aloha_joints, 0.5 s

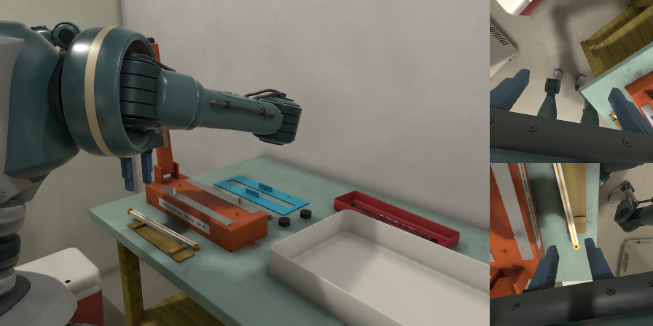R joints 67 43 -75 136 -103 101 30, 296 -129 106, 1 1 -100, -86 51 0, 37. L joints 87 26 -77 93 88 -102 66, 473 87 192, 0 0 -100, 0 -100 0, 110. Torso joints 393. Base. Camera -517 -463 462, 93 11 -34, 12 -99 0
[1.518, 0.454, -1.337, 1.623, 1.533, -1.784, 1.159, 1.00, 1.178, 0.751, -1.311, 2.375, -1.791, 1.754, 0.526, 0.34, 0.393, 0.000, 0.000, 0.000]

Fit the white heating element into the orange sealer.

[1.517, 0.455, -1.337, 1.622, 1.533, -1.783, 1.157, 1.00, 0.987, 0.945, -1.363, 2.448, -2.053, 1.485, 0.413, 0.21, 0.393, 0.000, 0.000, 0.000]
